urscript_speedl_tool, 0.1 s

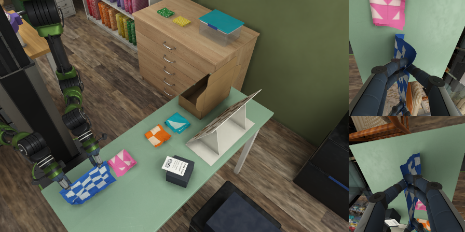R -428 1014 454, 21 97 -11, -66 22 72, 0, tips 0 -5 146, 12 4 147, -12 4 147. L -319 1011 559, 11 97 -21, 68 -23 -70, 0, tips 0 6 146, 12 -5 148, -12 -5 148. Base. Camera 1204, 2 77 64, 100 -2 0

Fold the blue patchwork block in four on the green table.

speedl(in_tool([0.005, -0.101, -0.084, 0.31, 0.00, 0.02]), a=5) # right
rq_move(254) # right
set_thumb([0.000, 0.000, 0.000]) # right
set_index([0.000, 0.000, 0.000]) # right
set_middle([0.000, 0.000, 0.000]) # right
speedl(in_tool([-0.018, 0.096, -0.087, -0.34, -0.01, 0.03]), a=5) # left
rq_move(255) # left
set_thumb([0.000, 0.000, 0.000]) # left
set_index([0.000, 0.000, 0.000]) # left
set_middle([0.000, 0.000, 0.000]) # left
set_base([0.000, 0.000, 0.00])
